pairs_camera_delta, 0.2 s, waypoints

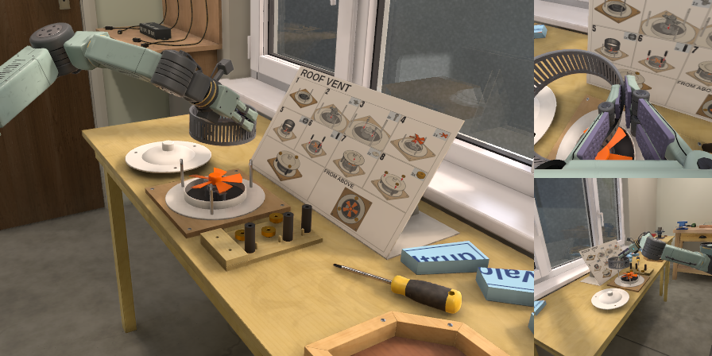R -46 -131 1223, 53 26 81, 77 26 -58, 4. Base. Camera 568, 1 -92 -40

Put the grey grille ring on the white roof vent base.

position x=-8 y=+40 z=-33 rotation rx=+0.1 ry=-2.2 rz=-0.6 grip=-4 | base forward=+0 left=+0 turn_left=+0.0
